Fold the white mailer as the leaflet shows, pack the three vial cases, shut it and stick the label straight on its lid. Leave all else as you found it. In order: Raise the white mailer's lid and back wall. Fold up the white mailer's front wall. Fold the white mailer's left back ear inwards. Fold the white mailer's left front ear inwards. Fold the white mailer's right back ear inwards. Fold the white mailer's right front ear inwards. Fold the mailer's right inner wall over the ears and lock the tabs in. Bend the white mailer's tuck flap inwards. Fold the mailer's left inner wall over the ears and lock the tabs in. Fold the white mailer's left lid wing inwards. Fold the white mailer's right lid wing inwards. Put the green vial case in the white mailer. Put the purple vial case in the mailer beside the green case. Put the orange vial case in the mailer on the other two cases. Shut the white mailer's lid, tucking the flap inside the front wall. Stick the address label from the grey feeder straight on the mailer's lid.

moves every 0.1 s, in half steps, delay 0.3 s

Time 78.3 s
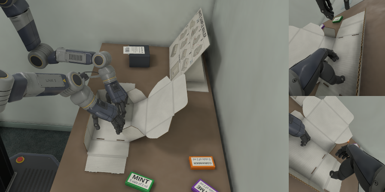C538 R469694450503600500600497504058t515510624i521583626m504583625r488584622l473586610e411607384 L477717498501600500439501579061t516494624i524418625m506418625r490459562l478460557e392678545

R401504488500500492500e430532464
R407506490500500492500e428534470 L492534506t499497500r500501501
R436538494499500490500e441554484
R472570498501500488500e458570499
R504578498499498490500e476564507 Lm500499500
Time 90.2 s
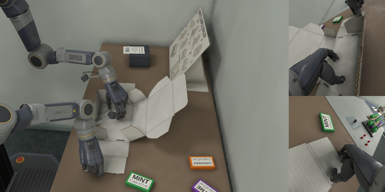C538 R465721426494599516537517409030t516517607i516580608m506544575r490540566l478539559e410635391 L478717498501600500439501579061t517494624i524418625m507418625r490460565l479461558e392678545

Ri501495500
R503502510
R501502512i501494500
hold
Ri501493499
Ri501492499
hold
Ri501491498
R501498512e506494502
R501494512i502490498
R501488512
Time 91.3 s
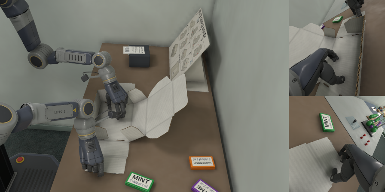C538 R465721426494599516537517409030t516517607i516580608m506544575r490540566l478539559e410635391 L478717498501600500439501579061t517494624i524418625m507418625r490460565l479461558e392678545

R501484512i502489498
R501482514 L492532506
R501482514i502489497
R501478516
R501474518
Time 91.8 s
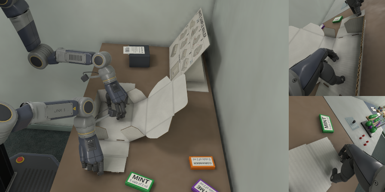C538 R465718426494599516537517409030t516517607i516579608m506544575r490540566l478539559e410633390 L478717498501600500439501579061t517494624i524418625m507419625r490460565l479461558e392678545

R499474518
R499472518e508484500
R499468522i501494499e512482503
R500466526e512484505
R500466528i501496500
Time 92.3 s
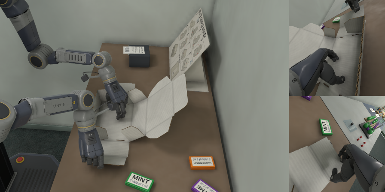C538 R466710428494599516537517409028t516517607i517575606m506544575r490540566l478539559e411630389 L478717498501600500439501579061t517494624i524418625m507419625r490460565l479461558e392678545

R500466528i500497500
R500468530i500498500
R500468534i500499500
R500468536
R502468536i500500501
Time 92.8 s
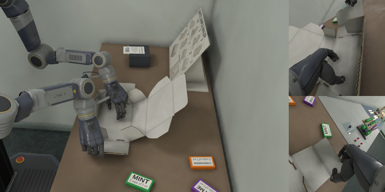C538 R466702433494598516538517409027t516517607i517574607m506544575r490540566l478539559e414626390 L478717498501600500439501579061t517494624i524418625m507418625r490460565l479461558e392678545

R502472538e523486521
R503478542i500501500
R503488542
R502500540i500500499
R502516536
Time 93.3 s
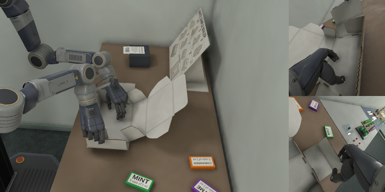C538 R466693442494598516538517409028t516517607i516575608m506544575r490540566l478539559e419623395 L478717498501600500439501579061t517494624i524418625m507418625r490460565l479461558e392678545

R502528532i499500500
R504532526
R503530520e509512519
R501520512e507504512
hold
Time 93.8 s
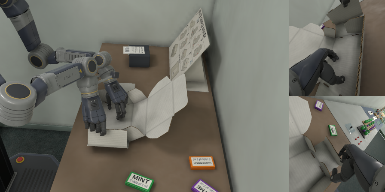C538 R466696452494598516538518409029t516517607i516577607m506544575r490540566l478539559e423627402 L478717498501600500439501579061t517494624i524418625m507418625r490460565l479461558e392678545

hold
hold
R501492482i500499500
R500484462
R499486452
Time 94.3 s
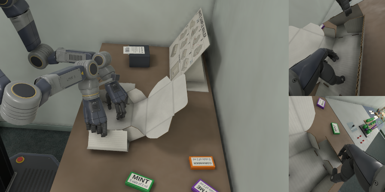C538 R467700454494598516538518409029t516517607i516577607m506544575r490540566l478539559e424628403 L478717498501600500439501579061t517494624i524418625m507418625r490460565l479461558e392678545

R497494452
R497498452e478488469
R499500452e478486471
R499504452
R497506452i500501500
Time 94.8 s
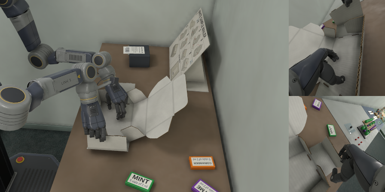C538 R466697443494598517538518409029t516517607i516577608m506544575r490540566l478539559e418625394 L478717498501600500439501579061t517494624i524418625m507418625r490460565l479461558e392678545

R499498446i500501500
R499488444e470484470
R500490464
hold
hold
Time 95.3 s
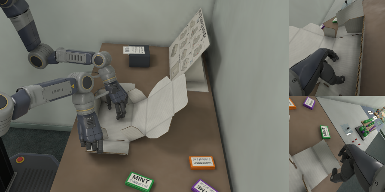C538 R465697428494598517538518409029t516517607i516577607m506544575r490540566l478539559e410622385 L478717498501600500439501579061t517494624i524418625m507418625r490460565l479461558e392678545

hold
hold
hold
Rt501498504i500503506m500500504
Rt503491512i501512514m499505522
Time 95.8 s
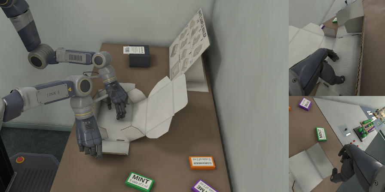C538 R465696425494598517538518409029t516517607i516578607m506544575r490540566l478539559e409622384 L478717498501600500439501579061t517494624i524418625m507418625r490460565l479461558e392678545

Rt500482516i503521516m499522541
Rt496477512i505522510m500554544
Rt498481505i505512504m501552528
Ri505505500m501538509
Rt500495499i503502499m501518500
hold
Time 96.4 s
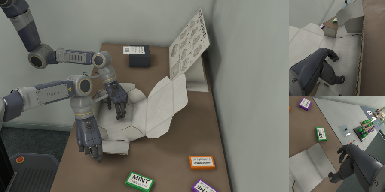C538 R465696425494598517538518409088t515493624i520604625m505588625r490540566l478539559e409622384 L478717498501600500439501579061t517494624i524418625m507418625r490460565l479461558e392678545

hold
hold
hold
hold
hold
hold
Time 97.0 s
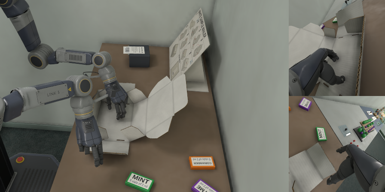C538 R465696425494598517538518409096t515488623i523602626m506606625r490540566l478539559e409622384 L478717498501600500439501579061t517494624i524418625m507418625r490460565l479461558e392678545

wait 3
R494498508502494494500t500514502i501494500m500491500
R487496517507490488500t500517502i501491500m500488500
R487504517509490487500t500516501m500488500
R491512513511492489500t500511500i500491499m500488500
R496518508512496495500t500504500i500490500m500488500
R500524506510498499500t500503500i500501500m500499500
R501526512508498500500t501514499i500497500m500497500r500500498l501500499
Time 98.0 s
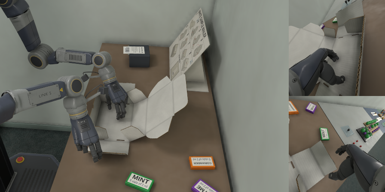C538 R463697428501597523546520413071t515506625i524591626m506592625r490540566l478539559e403624381 L478717498501600500439501579061t517494624i524418625m507418625r490460565l479461558e392678545

R501526518508496498500t500502500i500497500m500496500r500500499l501500500e494512500
R501526524508494498500t500501500i500497500m500495500
R500524530506492498500t500497500m500499500r500500501l500500501
R500524534504490496500t500499500i500498500m500499500
R500518534502486494500
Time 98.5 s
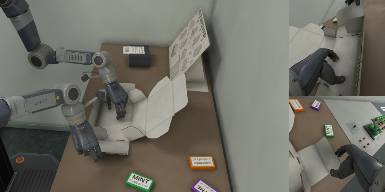C538 R463703432502595531549526417056t515513625i524584626m506583625r490540565l479539559e401628381 L478717498501600500439501579061t517494624i524418625m507418625r490460565l479461558e392678545

R498504528500476492500t500499500i500496500
R495490524495468490500e497484490
R495484518493464488500e497474488
R495484516493464488500i500497499e493478488
R497484512493464490500e491476487
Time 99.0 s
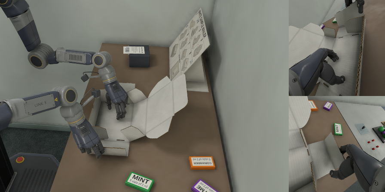C538 R462705440502595531568522430056t515511624i524583626m506583625r490540566l479539560e401629381 L478717498501600500439501579061t517494624i524418625m507418625r490460565l479461558e392678545

R497486512493464490500e491476487
R499486510495464490500i500497500e489474487
R499488510495464490500e487476487
R501490510497464490500e487474487
R501490510497464490500
